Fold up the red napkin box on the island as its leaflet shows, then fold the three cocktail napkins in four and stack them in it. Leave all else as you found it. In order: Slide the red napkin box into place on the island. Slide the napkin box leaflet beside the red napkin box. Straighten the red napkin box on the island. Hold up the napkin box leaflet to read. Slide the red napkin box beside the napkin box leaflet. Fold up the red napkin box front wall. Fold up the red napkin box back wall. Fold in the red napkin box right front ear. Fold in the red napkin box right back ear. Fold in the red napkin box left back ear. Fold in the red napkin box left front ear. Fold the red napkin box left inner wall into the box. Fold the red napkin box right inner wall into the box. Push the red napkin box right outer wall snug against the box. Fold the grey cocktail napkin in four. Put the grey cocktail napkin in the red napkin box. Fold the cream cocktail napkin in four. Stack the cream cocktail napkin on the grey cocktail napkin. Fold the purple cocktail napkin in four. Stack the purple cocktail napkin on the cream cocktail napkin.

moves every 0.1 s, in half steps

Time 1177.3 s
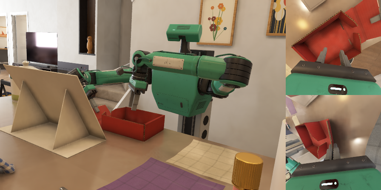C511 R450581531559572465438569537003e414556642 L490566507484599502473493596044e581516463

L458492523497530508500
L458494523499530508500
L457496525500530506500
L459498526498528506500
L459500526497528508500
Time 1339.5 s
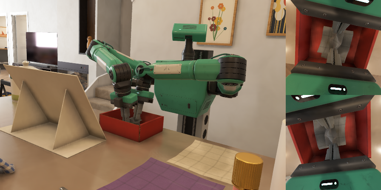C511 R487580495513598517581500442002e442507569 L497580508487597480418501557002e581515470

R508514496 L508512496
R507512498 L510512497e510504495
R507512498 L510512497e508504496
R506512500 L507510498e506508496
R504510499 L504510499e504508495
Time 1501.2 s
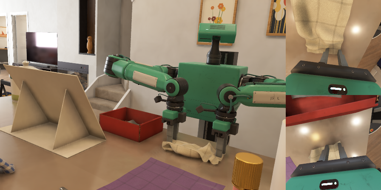C511 R534590479500600500557500582031e468524543 L575590451500600499558501582030e667529440

L499508502
L499508502
hold
R499508502500500500495 L499508502501500498496
R498508499 L498508499
R496508499500500500490 L498508499501500498490
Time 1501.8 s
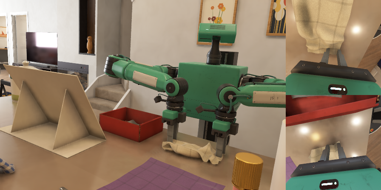C511 R534590478500600500557500582021e468524543 L574590450500600499558501582020e666530440

R496508499 L498506499503500499496
R496508499500500500497 L498508499503500499497
R495508496 L497508497
R495506496500500500496 L498506499501500498496
R495506496 L498508499
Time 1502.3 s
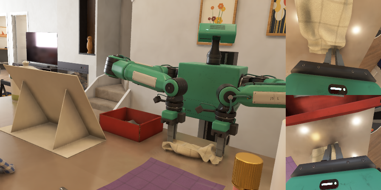C511 R534590477500600500557500582014e468524543 L574590449499600499558501582013e666530440

R494508498500500500496 L498508499501500498497
R494508498 L497506497
R494508498500500500497 L499508497501500498497
L497508497
R496508499 L498508499501500498495
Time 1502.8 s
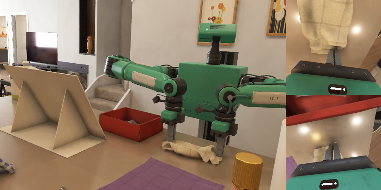C511 R533590476501600500557500582005e468525542 L573590448500600499558501582002e665530440

R494508498 L498508499
L498506499
R496508499 L498508499
hold
hold
hold
R497506501
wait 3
L500506500
R497500501501502503500 L500502500
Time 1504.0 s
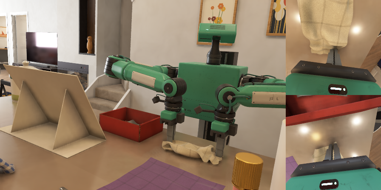C511 R533590476501600500557500582005e468525542 L573590448500600499558501582002e665530440

R496494501 L501496498503500499500
R497486501499502502495 L501488498
R497480503 L503480499
R496474505 L503474499
R495474502 L501474498
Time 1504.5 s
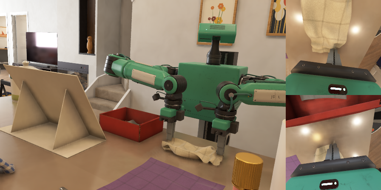C511 R532587476499600500558500581002e468522543 L573587447500600500558500582002e665529440

R496472501 L499472496
R496470501 L499470496
R495466502 L500466494
R493464502 L499464496
R494464500 L498462495
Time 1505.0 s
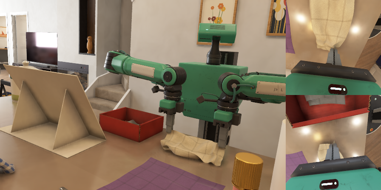C511 R530579475499600500558501581002e468519544 L573579445500600501558499582002e665526441

R494462498 L496462492
R492462497 L496462492
R493460495 L498462493e495482502
R493460495 L496460492e490478503
R493458495 L494458492
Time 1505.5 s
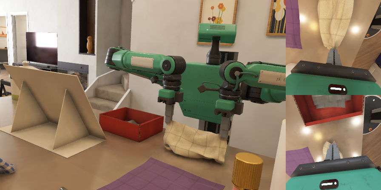C511 R529569474499600500558500581002e469514545 L572569442500600501558499582002e665521441

R491458495 L494456492
R493458495 L494458492
R494458494 L494458492
R494458494 L494458492
R492458493 L494458492
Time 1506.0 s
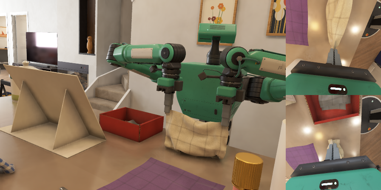C511 R527558471499600500558500581002e471510545 L571558439500600501558499582002e662517442

R493458495 L494458492
R493460495 L494458492
R494460494 L494458494e486480504
R494460494 L494460494e488480504
R495462496 L496462494e484482503
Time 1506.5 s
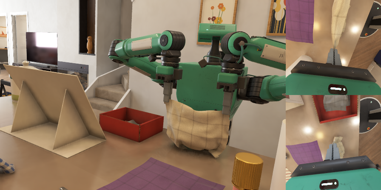C511 R525547469499600500558500581002e474505545 L569548436500600501558499582002e660513443

R495464496 L496464494
R493466495 L496466494
R495466496 L495466496
R495468496 L495468496
R496472499 L494472498e487482506
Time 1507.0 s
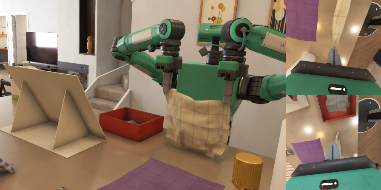C511 R524538467499600500558501581002e476502544 L568539434500600501558499582002e657509443

R496474499e511488500 L497474497e491476507
R498476499e509488499 L496476499e491476507
R498478499e508492496 L498478499e491480507
R496484499e508496496 L498480499e492486506
R496486501 L498486499
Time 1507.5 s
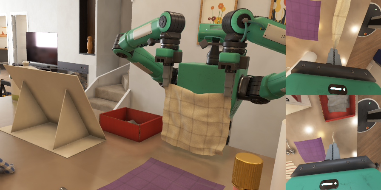C511 R523533466499600500558501581002e479499544 L568533432500600501558499582002e656503446

hold
L499496502
hold
hold
hold
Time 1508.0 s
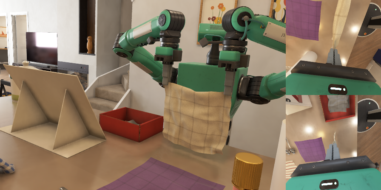C511 R523532465499600500558501581002e479498544 L567532432500600501558499582002e655503446

R499496504501500498500
hold
R501498503
L501498504
R502498505498498499500 L503496510498500499500
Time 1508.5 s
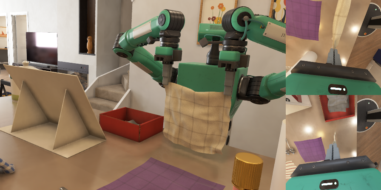C511 R523532465500600501558500581002e479498544 L567532432500600501558499582002e655503446

R503498510499498497500 L506496513
R507496517 L508496518
R512496521 L512496521
R515496524 L515496524
R518496528 L518496528
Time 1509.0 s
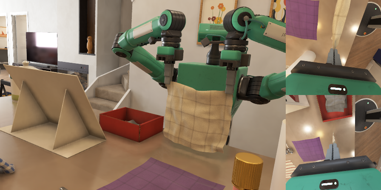C511 R525531469501600500558500582002e477498546 L570532436500600500558500582002e658503446

R519496530 L521496531
R522496533 L522496533
R523496536 L523496536
R523498538 L523498536e521496506
R523500538 L523500538
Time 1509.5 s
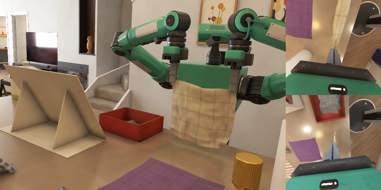C511 R531531477500600500558500582002e475496549 L576531444500600500558500582002e665503447

R523500536 L523502538
R521502535 L524502534
R520502533 L522502533
R518502532 L521502531
R519502530 L517504529
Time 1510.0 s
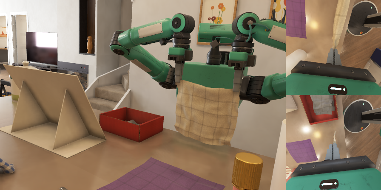C511 R537532486500600500558500582002e474495551 L582532453500600500558500582002e670504448

R516502527 L515502524
R513502522 L513502522
R509502516 L511500517
R506502513 L506500513
hold
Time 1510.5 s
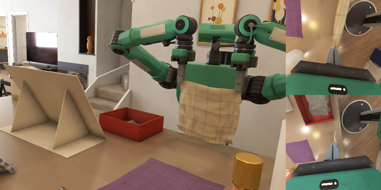C511 R540533490501600500558500582002e473495552 L585533457500600500558500582002e673505449

L500498506
hold
hold
L499498502
L499500502
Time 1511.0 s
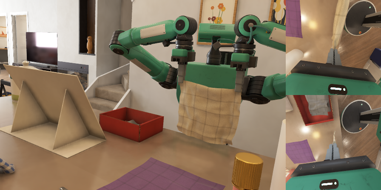C511 R540533491501600500558499582002e473495553 L585533457500600500558500582002e673505449

R499506502 L498506499
R498514499499498502500 L497512497499498502500e502502501
R495518496e499506497 L496516494
R495518496e498504499 L495516496
R493518495e495510496 L493520495
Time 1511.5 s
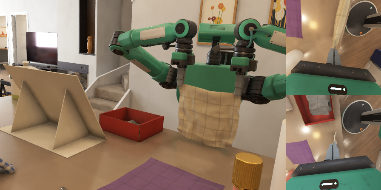C511 R540536489500600500557500582002e473496552 L585537456499600500557500582002e674506449

R492520493e494516494 L492520493
R489520490 L489520490
R488522487 L488520487
R488520485 L486518485
R486520485 L486518485
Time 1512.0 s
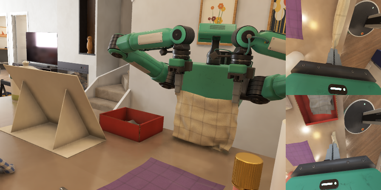C511 R537542486500600500557500582002e472500550 L582543452500600500557500582002e672508447

R485518484 L486518485
R483520481 L485520482
R483520481 L484520479
R483520481 L484520479
R483520481 L483518481
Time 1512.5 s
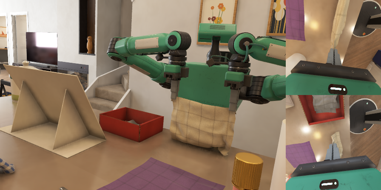C511 R533548480500600500557500582002e471504549 L578549446500600500557500582002e669511445

R484522479 L483520481
R485522482 L483520481
R485522482 L483520481
R483520481 L485520482e482502496
R483522481 L485522482
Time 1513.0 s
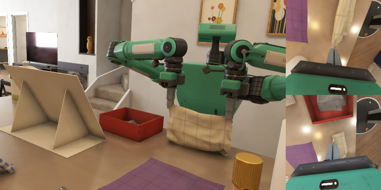C511 R529554474500600500557500582002e471508546 L574555440500600500557500582002e666513444

R485522482 L485520482
R485522482 L485520482
R485520484 L485520482
R486518485 L486520485
R488518485 L486518485
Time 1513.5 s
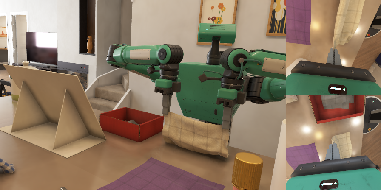C511 R525560468500600500557500582002e471512544 L570561435500600500557500582002e662515442

R488518487 L488516487
R488518487 L488516487
R488516487 L488516487
R490514488 L490514488
R491512490 L491512490
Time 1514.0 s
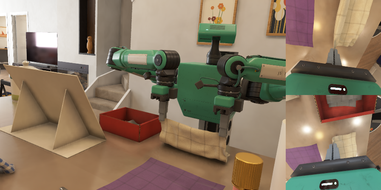C511 R522565464500600500557500582002e472515542 L567566430500600500557500582002e659517441

R492512493 L492510493
R492508493 L492508493
R495504496
hold
hold
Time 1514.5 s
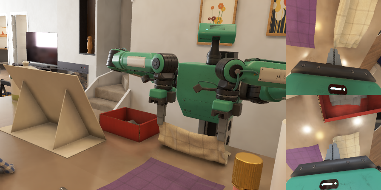C511 R520568462500600500557500582002e472516541 L565568428500600500557500582002e658518441

hold
hold
R502500507500502500500 L502500507500502500500
R504502512 L506502513501502498500
R507502515 L507502515
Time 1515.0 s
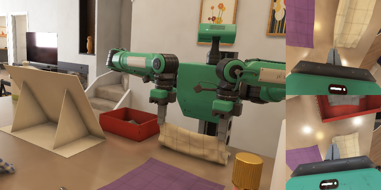C511 R521568463500600500558500582002e472516542 L566568430500600500558500582002e658519441

R508502518e499494504 L507504515
R510504519e495498507 L509504516
R510506519e497502503 L510504519e508500501
R510508519 L510506519e506496502
R510506519 L510508519
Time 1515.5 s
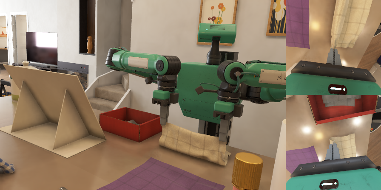C511 R524570467500600500558500582002e470515543 L569570433500600500558500582002e661518441

R512508521 L510508519
R512510521 L510508519
R512512521 L510510520
R512512521 L510512520
R513512522 L512512519
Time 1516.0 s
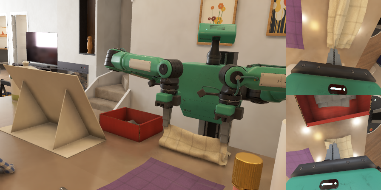C511 R527573472500600500558500582002e469516545 L572574438500600500558500582002e664520442

R512512519 L512514519
R512514519 L512514519
R512516521 L510516519
R512518521 L510516519
R510518519 L509516516
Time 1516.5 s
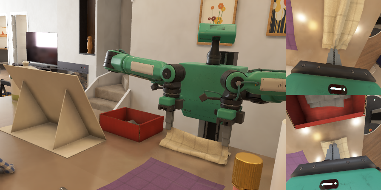C511 R530578477500600500558500582002e468518545 L575578442500600500558500582002e667522442

R509518516 L509516516
R509518516 L509518516
R509516516 L509518516
R509516516 L509516516
R509516516 L507516515
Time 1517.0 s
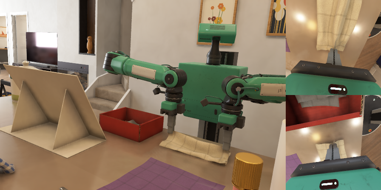C511 R533583481500600500558500582002e467520546 L577583446500600500558500582002e669524442

R507516515 L507516515
R506516513 L506514513
R504516512 L507514511e502500501
R503514510 L504514508
R502512505 L500512506
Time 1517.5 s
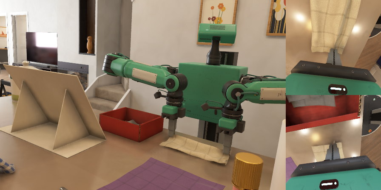C511 R534587483500600500558500582002e466522546 L579588448500600500558500582002e671525442

R499512502 L499512504
R498512499 L498510499
L498504499
L499500502
hold
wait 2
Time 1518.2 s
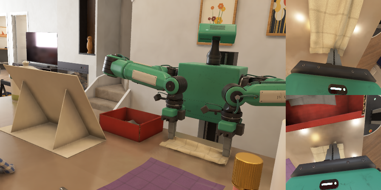C511 R534589483500600500558500582002e466524545 L578590448500600500558500582002e670526442

R499500502 L499500502
R499502502 L499502502
R499504504 L499502504
R499504504 L499502504
L501502503
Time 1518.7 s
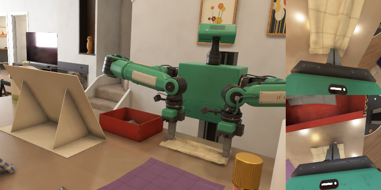C511 R534590483500600500558500582002e466524545 L578590448500600500558500582002e670527442

R501502503 L501504503
R501504503
R501504504500500500510 L501502504500500500510
R501502504500500500507 L501502504500500500507
R502502507 L502502507
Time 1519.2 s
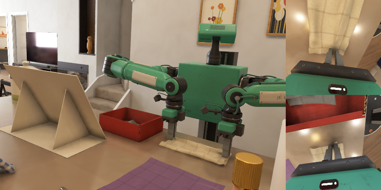C511 R534590483500600500558500582008e466524545 L579590448500600500558500582008e671527442

R504502508500500500505 L504502508
R506502508500500500510 L506502508500500500510
R506502508 L506502508
R503502510500500500505 L504502508500500500506
R503502510 L504502508
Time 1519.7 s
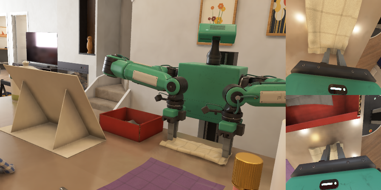C511 R535590484500600500558500582022e466524545 L579590449500600500558500582023e671527442

R504502508500500500506 L504502508500500500506
R504502508 L506502508
R504502508500500500503 L506502508500500500503
R504502508
L502502505
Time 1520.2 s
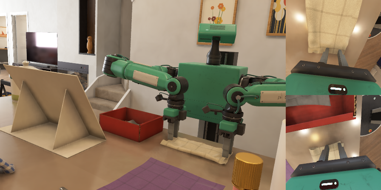C511 R536590485500600499558500581030e466524546 L580590450500600500558500582031e672527442

R502502505
hold
R501502504
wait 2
R501492504 L501494504501500498500
R501482504502498501500 L501482504
R499470504 L501470503
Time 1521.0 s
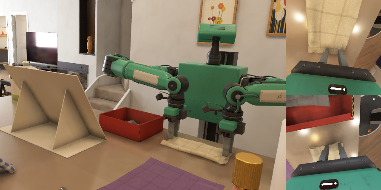C511 R536588486500600500558500582031e466523546 L580589451501600500558499582031e672527442

R499464502500502500515 L501464503500498500515
R498472495502516501500 L501474504499484502500
R496486488504528501500 L502486507499470502500
R495492483506534500500 L502494505500464500500
R496490482506536500500 L502492507500462500500e497490501
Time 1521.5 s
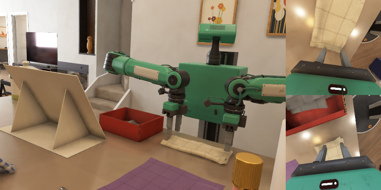C511 R536583483500600503570498571046e468520544 L581584451500600500542500591046e673525443

R495490479504538501500 L501492509499462502500
R497490478504536501500 L501490509499462502500
R499490474504536501500 L501490509499462502500
R500490470506536502500 L501492509500462500500
R503490469506536500500 L500492511500462500500
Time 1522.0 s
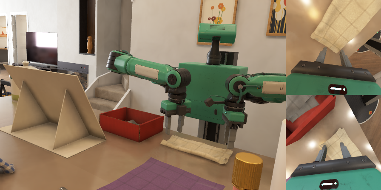C511 R535581476500600508590496543046e473518540 L581582453499600500508501600046e674523444

R503492469504536499500 L498492512499462502500
R505492468504536501500 L498490512499462502500e493488502
R508492467504536501500 L498492512500462500500
R512492466506536502500 L495494513499462502500
R513494464506536502500 L493496513499462502500
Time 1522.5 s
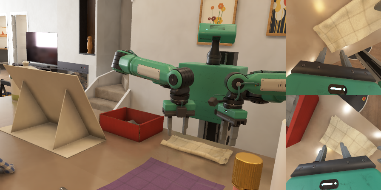C511 R537579466503599513599495510046e480518534 L581580455498600499472501596046e673521444

R515494465504536501500 L491498507499462502500
R517494466504536499500e537498473 L489500507500462500500
R518496466504536501500 L489502507500462500500
R521496465504536501500 L492502504499462502500
R522498468504536501500 L494504500499462502500e492494499
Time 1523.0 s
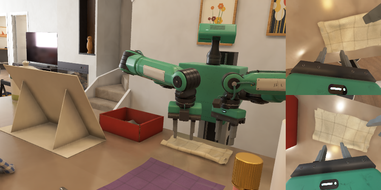C511 R542578456507598516597497476046e490517527 L578581456498600498440501580046e671520443

R524498468504536501500 L494504500499462502500
R526500469504536499500 L492502499499462502500
R527500471506536500500 L494504498499466502500
R526502473504528501500 L494504498500478500500
R528502476502522501500 L496502499
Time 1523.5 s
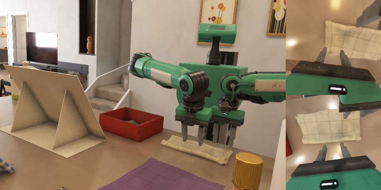C511 R549578447512598518585500447046e500519520 L577582455498600497419500558046e669519443

R527502478500512500500
R528502480
R531504485
R530506487
R527506490
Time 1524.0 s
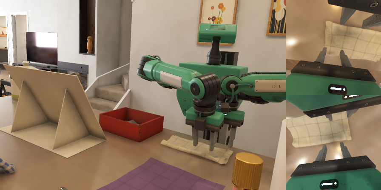C511 R557580441513598518582500443046e510522516 L577582455498600497418500558046e669519443

R526506492500500500500
R525506496
R526506499
R521504501
R518502502
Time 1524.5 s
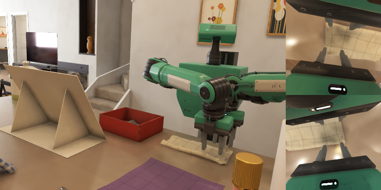C511 R563582440512598518582500443046e516524514 L577582455498600497419500558046e669519443

R511500504
hold
hold
hold
R501502504 L501502504
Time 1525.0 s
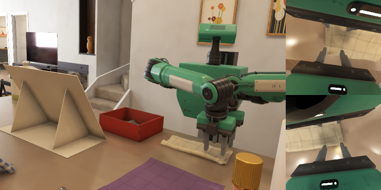C511 R565582440513598518582500443046e516524513 L577583455498600497419500558046e669519443

R502508505 L504508508499498502500
R504514506 L505512510
R504516508 L507516511
R504518508 L505518510
R502518505498500499500 L504518508
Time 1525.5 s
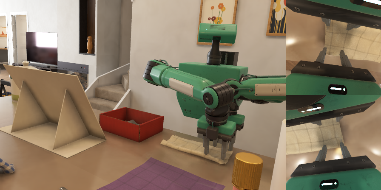C511 R566587441512598518582500443046e516525513 L578587457497600497418500557046e670521443

R502514505 L502516507
R501510504 L501510504
L499504502
L499500502
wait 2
R499500504 L499500502
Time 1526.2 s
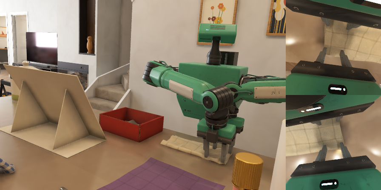C511 R566589441513598518582500443046e515527513 L578589457497600497418500557046e670523442

R501504504 L499504502
R501506504 L499506502
R501506504 L501506503
R501508504 L501506504
L499508502
